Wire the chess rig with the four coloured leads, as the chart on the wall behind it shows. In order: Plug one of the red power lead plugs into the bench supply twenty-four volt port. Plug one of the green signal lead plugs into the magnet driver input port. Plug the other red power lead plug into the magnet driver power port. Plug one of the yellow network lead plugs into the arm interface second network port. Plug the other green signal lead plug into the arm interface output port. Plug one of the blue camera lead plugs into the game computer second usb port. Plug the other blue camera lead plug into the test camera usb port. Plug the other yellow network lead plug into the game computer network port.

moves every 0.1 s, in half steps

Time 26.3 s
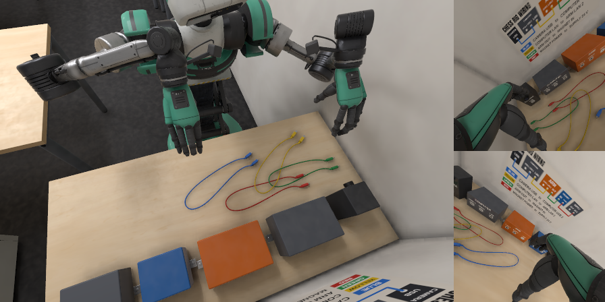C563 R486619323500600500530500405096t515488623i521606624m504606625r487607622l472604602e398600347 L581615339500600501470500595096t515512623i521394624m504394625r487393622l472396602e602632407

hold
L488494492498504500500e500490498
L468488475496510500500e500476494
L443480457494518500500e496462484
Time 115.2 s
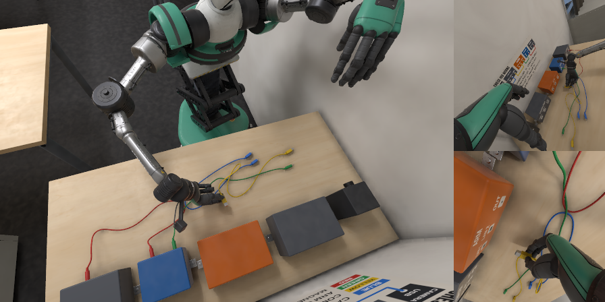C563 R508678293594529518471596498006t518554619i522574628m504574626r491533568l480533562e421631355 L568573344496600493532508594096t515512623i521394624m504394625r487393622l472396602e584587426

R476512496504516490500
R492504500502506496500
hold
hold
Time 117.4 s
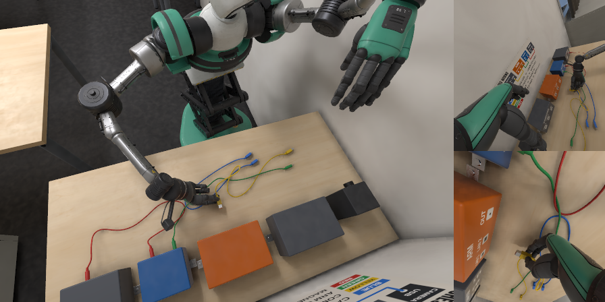C563 R505679292596524511476597502006t518554619i522574628m504574626r491533568l480533562e412631353 L566573328496600493538508592096t515512623i521394624m504394625r487393622l472396602e587587409

hold
R508500480500498502500
R515498460502498504500
R519498452502498504500
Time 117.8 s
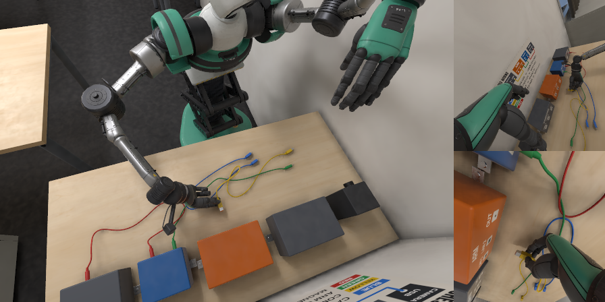C563 R506679289596525512474597502006t518554619i522574628m504574626r491533568l480533562e416632351 L566573328496600493538508592096t515512623i521394624m504394625r487393622l472396602e587587409

R517500454502498506500
R517500458
R515498462500500504500
R513500468500500504500
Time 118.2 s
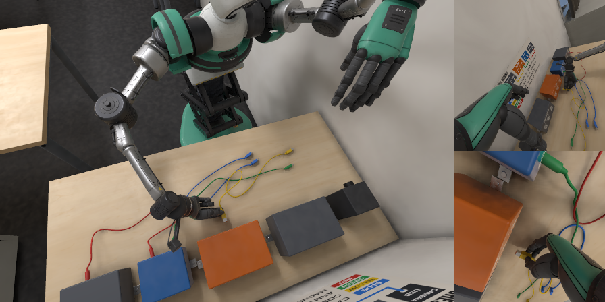C563 R510679280595528513472596503006t518554619i522574628m504574626r491533568l480533562e426634345 L566573328496600493538508592096t515512623i521394624m504394625r487393622l472396602e587587409

R510500472
R508498478
R504498486
R502498492
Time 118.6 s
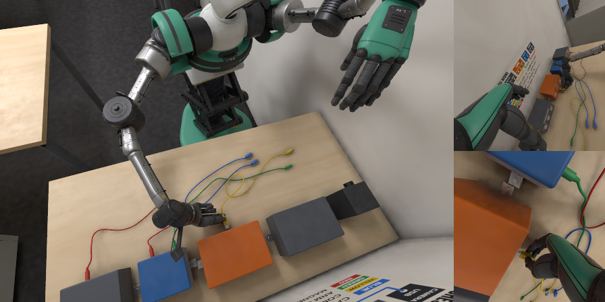C563 R511680275595529514470595503006t518554619i522574628m504574626r491533568l480533562e432634343 L566573328496600493538508592096t515512623i521394624m504394625r487393622l472396602e587587409

hold
hold
hold
R500498498502500500500
R500498496
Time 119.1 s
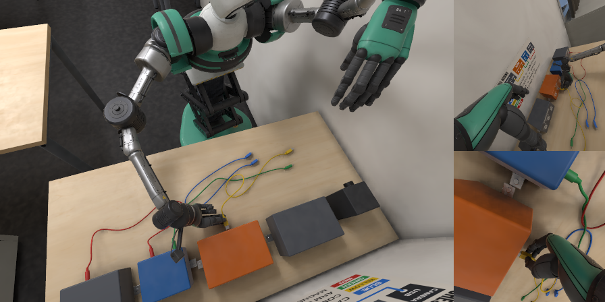C563 R511680275595529514470595503006t518554619i522574628m504574626r491533568l480533562e433634343 L566573328496600493538508592096t515512623i521394624m504394625r487393622l472396602e587587409

R502498494
R502498494
R502498494502500502500
R502498494504500502500
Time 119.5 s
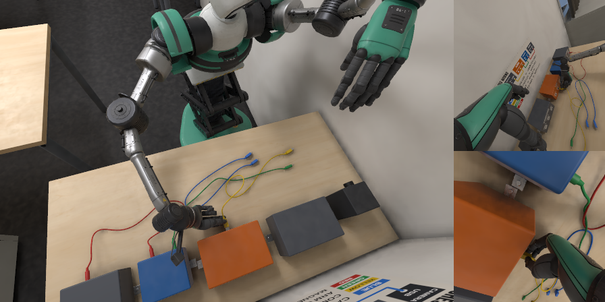C563 R512679273595529514470595504006t518554619i522574628m504574626r491533568l480533562e435634342 L566573328496600493538508592096t515512623i521394624m504394625r487393622l472396602e587587409

R502500494504500502500
R502500494504500502500
hold
hold
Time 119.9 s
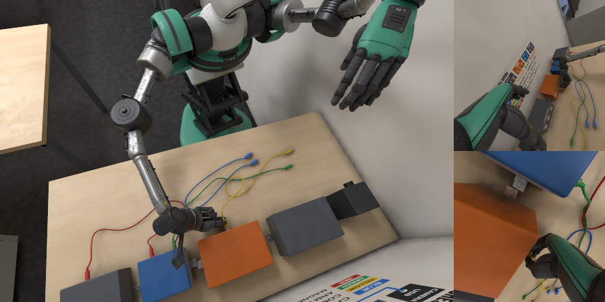C563 R512679272594530515469595507006t517554619i522574628m504575626r491533568l480533562e438634341 L566573328496600493538508592096t515512623i521394624m504394625r487393622l472396602e587587409

hold
R500500494504502492500
R500502490506502490500
R504500490504502504500
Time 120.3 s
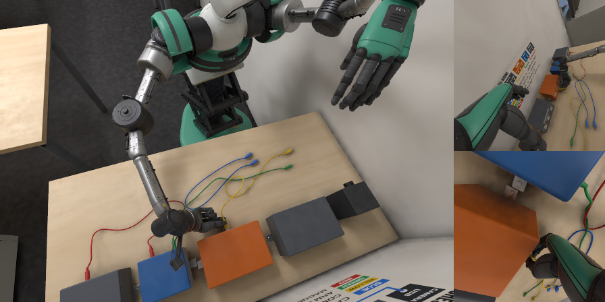C563 R512679272595526515472595510006t517554619i522574628m504575626r491533568l480533562e439634341 L566573328496600493538508592096t515512623i521394624m504394625r487393622l472396602e587587409

R508496492498500520500
R508496494500500510500
R504500494504500492500
R502500494504500490500
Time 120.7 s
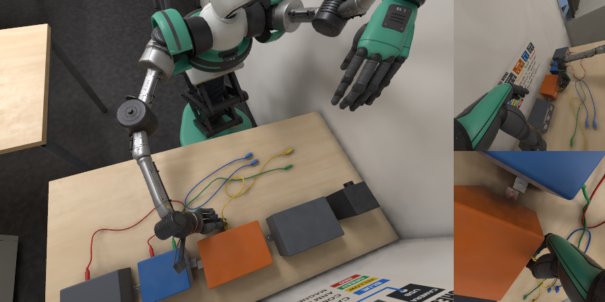C563 R512679271594531516467594511006t516554618i522574628m504575626r491533568l480533562e443633340 L566573329496600493538508592096t515512623i521394624m504394625r487393622l472396602e587587409

R502498494502500500500
Rt504502498m501496499
R504498496t506504497m501494498
Rt508506496m501491497
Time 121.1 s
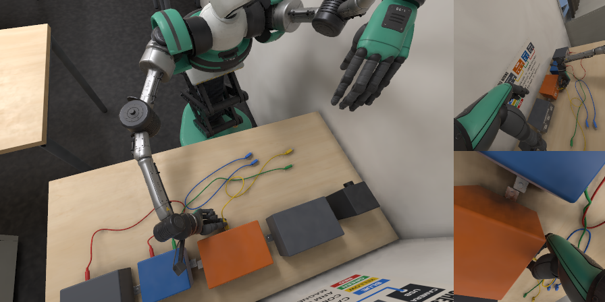C563 R512679271594531516467594513006t516553618i521573628m504574626r491533568l480533562e445633339 L566573328496600493538508592096t515512623i521394624m504394625r487393622l472396602e587587409

Rt509509494m501490496
Rt510512493m501490496
R504500494500502496500t510515492m500490496
R504502492504502490500
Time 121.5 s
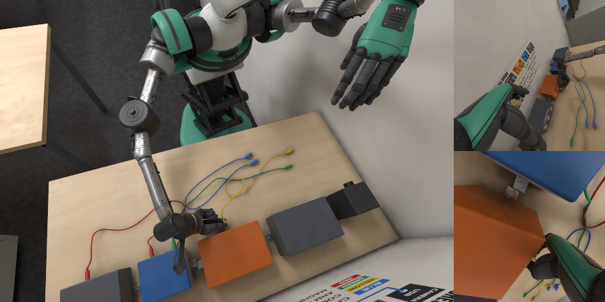C563 R512679271594530516468594513005t519553618i522573627m505573625r491533568l480533562e444633339 L566572329496600493538508592096t515512623i521394624m504394625r487393622l472396602e587587409

R506502490504502496500
R512500492500500514500
R514500492498500518500t499504498m500499501
R510502490502500500500t499506496m500498501
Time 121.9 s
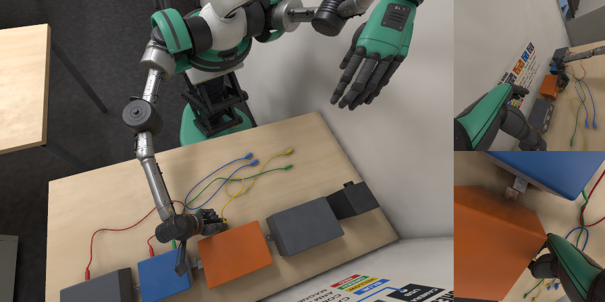C563 R513679270592535516463592514005t518554618i522574628m504574625r491533568l480533562e448632339 L566572329496600493538508592096t515512623i521394624m504394625r487393622l472396602e587587409

R506504490506500488500t500508495m501496501
R504500492504500494500t503509494m502492500
Rt507511494m502489498
R504496494496502502500t510512493m502488497
